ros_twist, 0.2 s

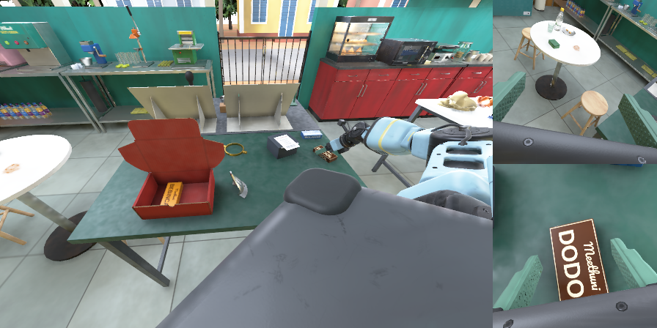R 331 -813 872, 59 -15 -80, -27 -96 -2, 81. L 453 447 1301, 94 3 -33, 8 -99 13, 110. Base. Head -45 43. Camera 137 -59 1386, 52 -52 -68, -70 -71 0

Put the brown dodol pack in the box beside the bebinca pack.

right_twist: {linear: {x: 0.021, y: -0.012, z: -0.044}, angular: {x: 0.00, y: 0.00, z: 0.00}}
right_gripper: {position: 0.081}
left_twist: {linear: {x: 0.000, y: 0.000, z: 0.000}, angular: {x: 0.00, y: 0.00, z: 0.00}}
left_gripper: {position: 0.110}
cmd_vel: {linear: {x: 0.000, y: 0.000}, angular: {z: 0.00}}
head: {pan: 0.00, tilt: 0.00}
